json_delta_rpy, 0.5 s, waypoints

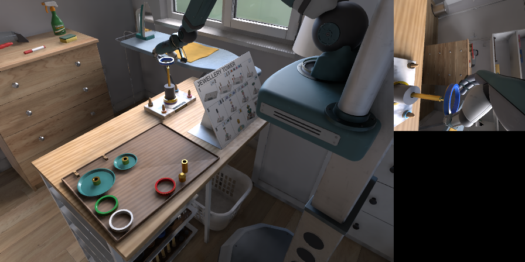R 771 -46 1074, 43 -49 -76, 80 59 7, 64, tips 15 8 125, 24 90 125, 6 84 125. Base. Camera -139 668 1534, 56 -56 -61, -71 -71 0

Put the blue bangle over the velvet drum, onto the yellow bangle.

{"arm": {"position": {"x": -3.2, "y": -2.2, "z": -127.0}, "rotation": {"roll": 0.6, "pitch": -0.4, "yaw": -0.5}, "grip": 0.51, "thumb": {"thumb_x": 1.0, "thumb_y": 9.1, "thumb_z": 0.0}, "index": {"index_x": -0.9, "index_y": -8.0, "index_z": 0.0}, "middle": {"middle_x": 0.1, "middle_y": -1.5, "middle_z": -0.2}}}
